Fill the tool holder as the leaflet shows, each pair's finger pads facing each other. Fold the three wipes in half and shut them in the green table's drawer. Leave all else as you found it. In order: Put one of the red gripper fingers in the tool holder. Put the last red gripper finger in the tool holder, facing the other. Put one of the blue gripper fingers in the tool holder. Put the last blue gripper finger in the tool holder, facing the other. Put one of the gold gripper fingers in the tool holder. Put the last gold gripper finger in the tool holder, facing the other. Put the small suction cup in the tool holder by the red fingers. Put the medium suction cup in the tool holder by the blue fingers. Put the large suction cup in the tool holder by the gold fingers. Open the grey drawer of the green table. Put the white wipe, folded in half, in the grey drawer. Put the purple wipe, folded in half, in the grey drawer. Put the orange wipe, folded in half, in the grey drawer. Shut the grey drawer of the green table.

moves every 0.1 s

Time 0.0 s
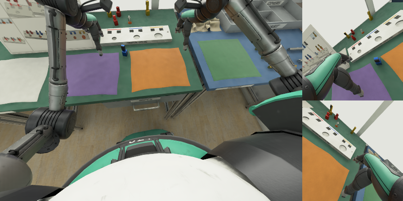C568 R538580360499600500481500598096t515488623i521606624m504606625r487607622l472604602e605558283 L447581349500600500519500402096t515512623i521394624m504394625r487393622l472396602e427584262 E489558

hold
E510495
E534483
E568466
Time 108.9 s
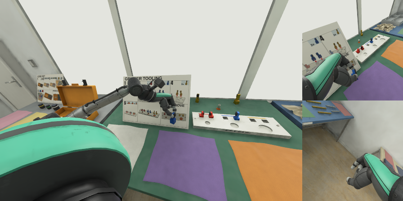C532 R631578135500600500599500488016t515525624i515569626m506543574r490541566l478539560e526513115 L516580341536589472438500422004t515467624i516442625m507455563r489457556l478458551e404559309 E549526

L496500501 B505494505
L497500500500501500500 B504494504
L498499499t502485495 B504495504
L498499500 B503496503
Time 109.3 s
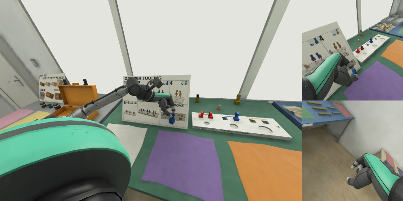C532 R631577135500600500599500488016t515525624i515569626m506543574r490541566l478539560e526513115 L515580341535589471437500422004t515467624i516442625m507455563r489457556l478458551e404560308 E549526

L498500501 B503497502
B502498502
L499500500 B502498502
hold
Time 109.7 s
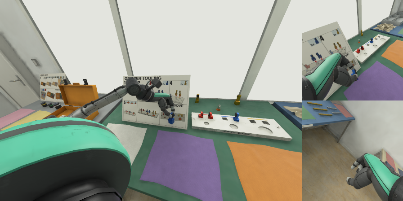C532 R631577135500600500599500488016t515525624i515569626m506543574r490541566l478539560e527513114 L514580341535589471437500422004t516467624i516442625m507455563r489457556l478458551e404560307 E549526

L499499499500501500500
hold
hold
hold
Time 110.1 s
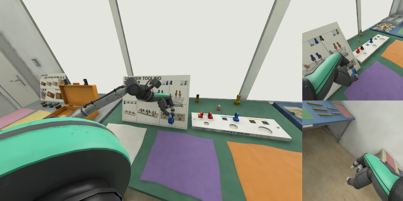C532 R631577135500600500599500488016t515525624i515569626m506543574r490541566l478539560e527513114 L514580341535589471436500423004t516467624i516442625m507455563r489457556l478458551e404560308 E549526

hold
hold
Le503507500
Le505515499
Le508520499
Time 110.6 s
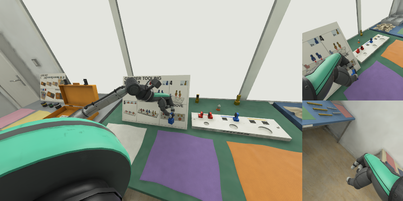C532 R631577135500600500599500488016t515525624i515569626m506543574r490541566l478539560e526513114 L514580341535589471436500423004t516467624i516442625m507455563r489457556l478458551e405563307 E549526

Le509523498
Le511524498
Le513525498
Le515526497
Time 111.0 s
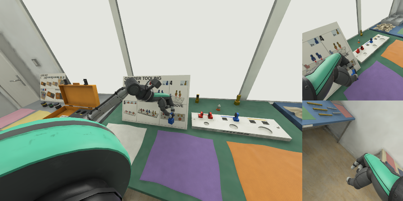C532 R631577135500600500599500488016t515525624i515569626m506543574r490541566l478539560e526513114 L514580341535589471436500423004t516467624i516442625m507455563r489457556l478458551e409574306 E549526

Le517526497
L505500499500499500500e518521500
L513501499500498500500e514509507
L524501499500496501500e510493517
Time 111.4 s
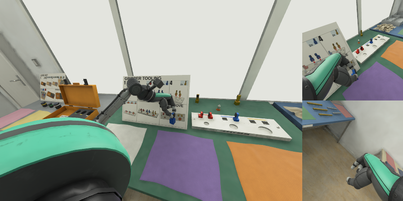C532 R631577135500600500599500488016t515525624i515569626m506543574r490541566l478539560e526513114 L516580341536589471437500422004t516467624i516442625m507455563r489457556l478458551e416582307 E549526

L534501498500495501500
L539501497501494500500
L540502497501493500500
L539502498501493500500e528488526
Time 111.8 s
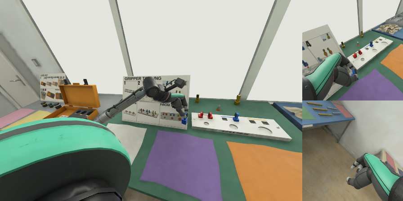C532 R631578135500600500599500488016t515525624i515569626m506543574r490541566l478539560e526513114 L530581340536590474443499418004t516467624i516442625m507455563r489457556l478458551e423573319 E549526

L539502498500493500500
L540502498500493499500
L540501497501493499500
L540502499501492500500
